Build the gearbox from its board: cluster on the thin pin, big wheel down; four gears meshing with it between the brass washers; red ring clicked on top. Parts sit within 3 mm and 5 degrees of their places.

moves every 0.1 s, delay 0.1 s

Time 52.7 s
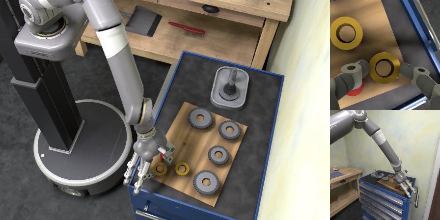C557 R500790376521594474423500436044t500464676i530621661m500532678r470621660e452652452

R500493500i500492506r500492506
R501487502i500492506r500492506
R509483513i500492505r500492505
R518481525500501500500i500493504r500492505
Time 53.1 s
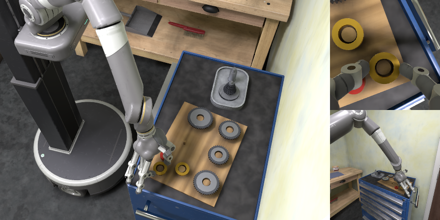C557 R500788377521594474423500436044t500464676i530611668m500531678r470612667e452650453

R525484535500502500500i500497502r500492505
R528487540500502500500i500495503r500492505
R529489541500503501500
R530490541500504501500i500498501
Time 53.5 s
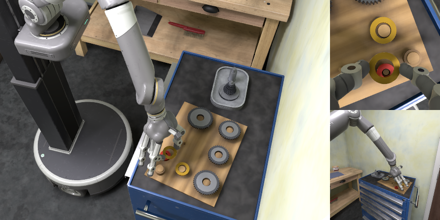C557 R510780391521594474422501438044t500464676i530605672m500531678r470603673e456646467

R531491542500505500500i500499500
R530492542500505500500
R530492542500506500500i500498501
R530493542500506500500i500496502
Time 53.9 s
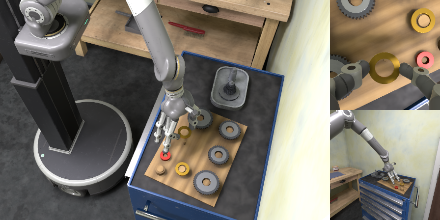C557 R524776409519594473418500443044t500464676i530601674m500531678r470599675e464646486

R531493542500506500500
R530494541499506500500
R530494541499505500500
R531494542500505500500
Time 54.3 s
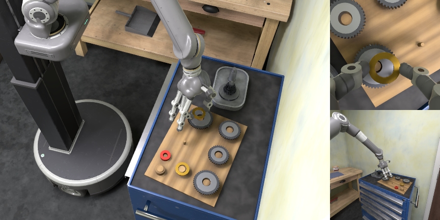C557 R538773427516594471412500452044t500464676i530598675m500531678r470599675e469650504

R530495542500506501500e507515528
R530496542500506500500e507516526
R530495542500506500500
R530496542500505500500
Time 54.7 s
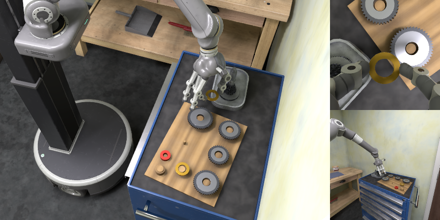C557 R552771446513594469408500460044t500464676i530598675m500531678r470599675e473657518

R531497542500504500500
R530498541500504500500
R529499541500503499500
R528500538500502499500
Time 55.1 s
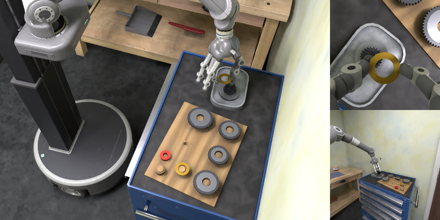C557 R566769465510594468406499467044t500464676i530598675m500531678r470599675e476667527

R521503530501502500500
R514505518
R507503507
hold
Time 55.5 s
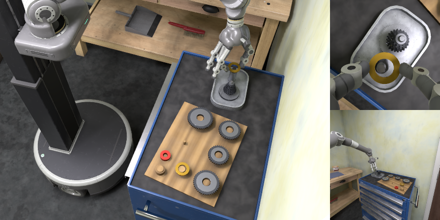C557 R576770478509594468405499470044t500464676i530598675m500531678r470599675e480676530

R499500500
hold
R500501500
R499505500500500499500
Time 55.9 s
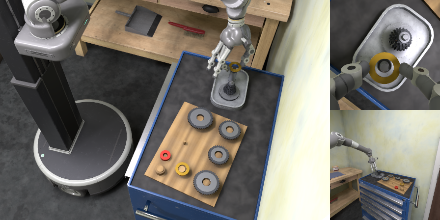C557 R576771478510594468405500470044t500464676i530598675m500531678r470599675e480676530

R499511500
R499515501
R500516500
R500516499
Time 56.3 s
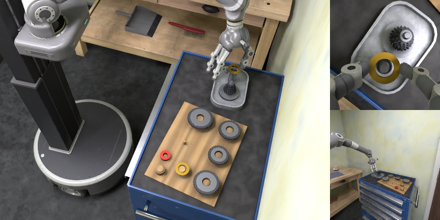C557 R576775479511594468405501470044t500464676i530598675m500531678r470599675e480678531

R500517499
R500518500
R500518500
R500518500
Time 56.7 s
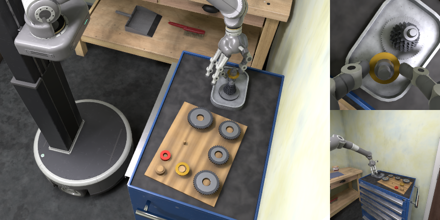C557 R576783478510594468405500470044t500464676i530598675m500531678r470599675e482682531

R499518500
R500511500
hold
hold
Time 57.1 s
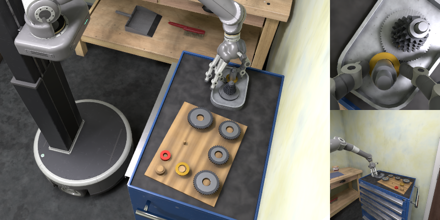C557 R576790478510594468405500470044t500464676i530598675m500531678r470599675e483686531

hold
R500500500t500506499i500499500m500490498
R500501500t500502499m500497499
Rt500499500i500501500m500501500
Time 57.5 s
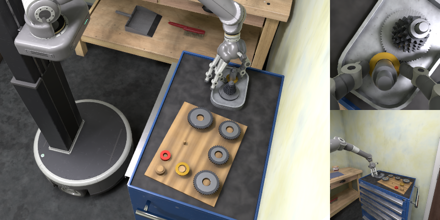C557 R576790478511594468405501470044t500464676i530597676m500531678r470599675e483686531

Rt500498500i500501500m500502500
Rt500497500m500503500
Rt500496500m500504500
Rt500494500i500513492m500506500r500512492
R499497500t500494500i500516490m500507500r500519488
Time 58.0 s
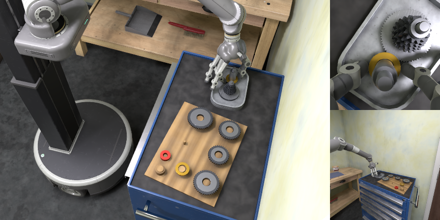C557 R576790478511594468405501470050t500461676i530598675m500535678r470599675e483686531

R499489500t500487500i500516490m500514500r500519487
R499481494t500487500i500515489m500514500r500514489
R496477481499500500500i500511491r500506495
R492479467498500500500i500508493r500508493
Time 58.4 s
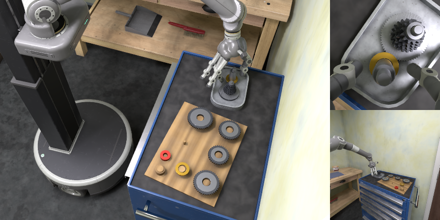C557 R576786478511594468405501470074t500451676i530616664m500548679r470617663e482683531

R490485456497499499500
R489491451496499499500i500503498r500504496
R488495450495499499500
R488497451493499498500r500502498
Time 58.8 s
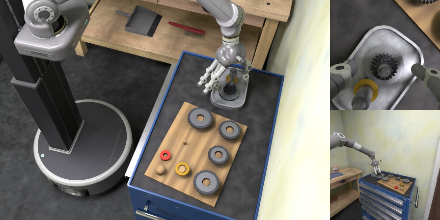C557 R571779460512593464405500469084t500445676i530624657m500553678r470623659e482677525

R488499451492499498500r500505496
R489501452492499497500
R488502451493499497500r500502498
R488502451493499498500
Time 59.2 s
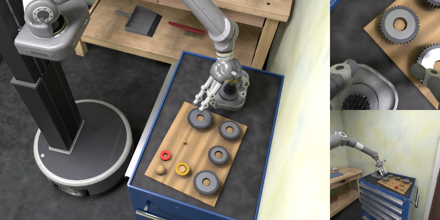C557 R566778438516588455406500467084t500445676i530625657m500553678r470624657e482675521

R488503451492499498500
R488504451492499498500
R488505451493499498500
R488505452494499498500
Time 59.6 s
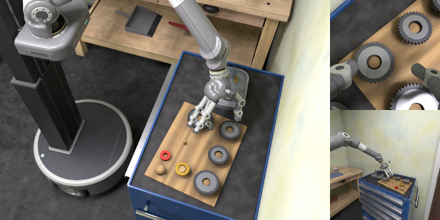C557 R560779415519582446406499466084t500445676i530625657m500553678r470625657e484677514

R489506453495499498500
R491506459496500498500
R493505470497500499500
R496504483498500499500
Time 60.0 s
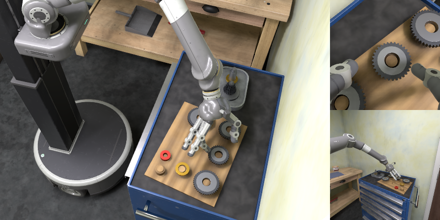C557 R555782395521577440406498465084t500445676i530625657m500553678r470625657e486680503

R498502494
hold
hold
R500508501
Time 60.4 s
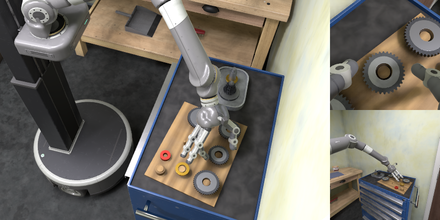C557 R554783390522576439406498465084t500445676i530625657m500553678r470625657e486681500

R500515502500499501500
R500516501
R500512500
R499506500
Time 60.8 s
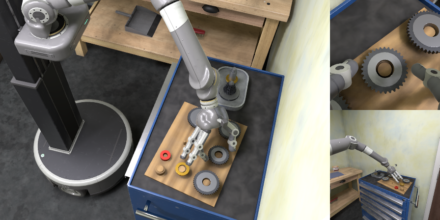C557 R554788391521576439407497464084t500445676i530625657m500553678r470625657e487684500

hold
R500500501
hold
R500500500t500504500m500496500
